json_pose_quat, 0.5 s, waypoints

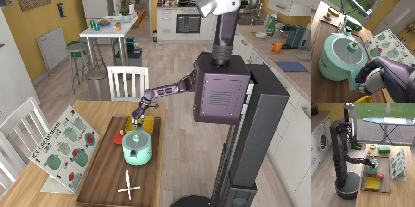R 430 -253 153, 0 -1 -100, 66 75 -1, 19, tips 12 22 104, 20 55 106, 5 54 105, -8 35 48, -18 34 44. Base. Camera 164 676 956, 14 -82 -56, -99 -16 -2
{"arm": {"position": [0.430, -0.253, 0.153], "rotation": [0.001, 0.352, 0.936, -0.007], "gripper": 0.019, "thumb": [0.012, 0.022, 0.104], "index": [0.020, 0.055, 0.106], "middle": [0.005, 0.054, 0.105], "ring": [-0.008, 0.035, 0.048], "little": [-0.018, 0.034, 0.044]}, "base": [0.000, 0.000, 0.000]}

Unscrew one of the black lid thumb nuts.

{"arm": {"position": [0.429, -0.253, 0.153], "rotation": [-0.003, -0.143, 0.990, -0.001], "gripper": 0.005, "thumb": [0.014, 0.037, 0.100], "index": [0.018, 0.044, 0.103], "middle": [0.005, 0.047, 0.103], "little": [-0.018, 0.034, 0.043]}, "base": [0.000, 0.000, -0.001]}
